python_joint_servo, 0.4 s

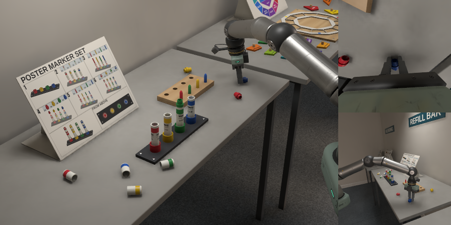R joints 46 65 -28 51 17 74 -64, 378 -589 796, -17 1 -99, -3 -100 0, 18. Torso joints 430. Base. Camera 529 1259 1712, 7 -86 -51, -100 -7 -1
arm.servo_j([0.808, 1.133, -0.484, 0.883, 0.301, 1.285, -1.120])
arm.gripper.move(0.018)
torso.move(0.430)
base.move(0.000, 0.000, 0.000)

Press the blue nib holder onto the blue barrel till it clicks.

arm.servo_j([0.799, 1.101, -0.496, 0.894, 0.310, 1.304, -1.131])
arm.gripper.move(0.000)
